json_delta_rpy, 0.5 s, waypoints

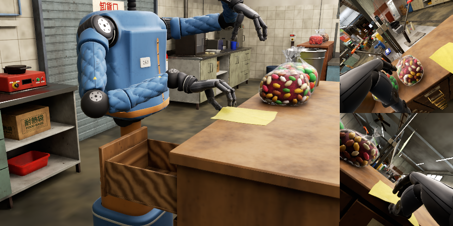R 537 -170 1054, 65 0 -76, 76 0 65, 29, tips 17 22 124, 25 67 125, 6 68 125, -14 67 121. L 515 107 1273, 0 0 -100, -100 0 0, 96, tips 17 13 122, 29 -106 123, 6 -107 125, -18 -107 121. Camera 919 -1270 1328, -47 85 -25, 88 48 -1

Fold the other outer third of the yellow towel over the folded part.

{"right": {"position": {"x": -7.0, "y": 0.2, "z": -1.2}, "grip": 0.12, "thumb": {"thumb_x": 0.0, "thumb_y": 8.6, "thumb_z": 0.1}, "index": {"index_x": -0.4, "index_y": -9.6, "index_z": 0.1}, "middle": {"middle_x": 0.0, "middle_y": -9.7, "middle_z": 0.1}, "ring": {"ring_x": 1.5, "ring_y": -11.7, "ring_z": 0.1}}, "left": {"position": {"x": -0.1, "y": 0.0, "z": 0.0}, "rotation": {"roll": 0.0, "pitch": -0.1, "yaw": 0.0}}}
